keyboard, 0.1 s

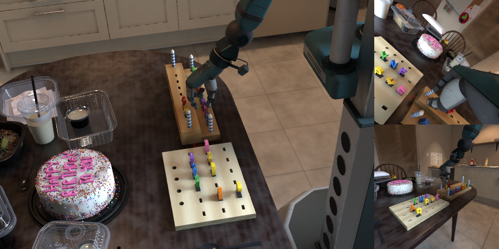R -7 872 1154, 1 100 0, -99 1 -15, 9, tips 15 29 125, 15 63 126, 6 43 74. Base. Camera 1016, -4 63 77, 100 6 0

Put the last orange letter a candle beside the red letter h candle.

B -30 0 -0.1
